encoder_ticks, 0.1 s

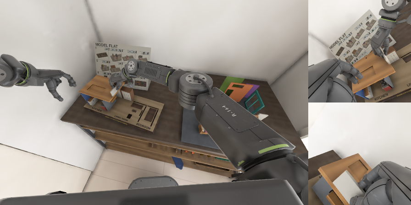R joints 80 -7 -95 40 125 -39 -53, 599 189 180, 7 24 -97, 18 95 25, 0, tips 13 32 104, 18 45 106, 4 43 105, -12 40 103, -24 41 92. L joints 113 86 -99 129 79 -69 36, 443 310 329, -1 0 -100, -99 17 1, 62, tips 13 -2 104, 20 -76 105, 5 -76 105, -8 -34 55, -18 -33 50. Torso joints 758. Base. Camera 129 -2 640, 61 -4 -79, -6 -100 0
2958,1966,963,2504,3467,1605,1443,0,13,32,104,18,45,106,4,43,105,-12,40,103,-24,41,92,3336,3022,918,3511,2948,1262,2459,62,13,-2,104,20,-76,105,5,-76,105,-8,-34,55,-18,-33,50,758,0,0,2048

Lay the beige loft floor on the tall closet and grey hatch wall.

2944,1961,969,2492,3466,1607,1429,0,12,61,90,16,21,92,4,38,102,-10,34,99,-22,40,92,3336,3023,918,3511,2948,1262,2459,62,13,-3,104,20,-76,105,5,-76,105,-8,-34,55,-17,-33,50,758,0,0,2048
